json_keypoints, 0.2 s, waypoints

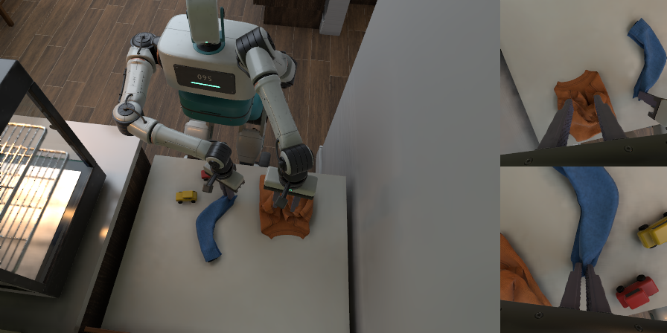R 415 136 762, -1 7 -100, -40 -91 -6, 9. L 489 330 932, 0 0 -100, -3 -100 0, 40. Base. Camera 888 299 1829, -49 -9 -87, -21 98 1
{"right": {"points": [415.7, 127.9, 881.8, 420.7, 149.5, 762.9, 409.1, 123.0, 761.2]}, "left": {"points": [489.1, 330.2, 1052.2, 488.1, 300.3, 932.2, 490.0, 360.0, 932.2]}, "base": [0.0, 0.0, 0.000]}

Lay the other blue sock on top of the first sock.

{"right": {"points": [416.0, 127.8, 882.0, 425.8, 160.2, 763.8, 404.4, 111.5, 760.7]}, "left": {"points": [488.9, 330.2, 1052.2, 488.0, 300.3, 932.2, 490.0, 360.0, 932.2]}, "base": [-0.1, 0.1, 0.000]}
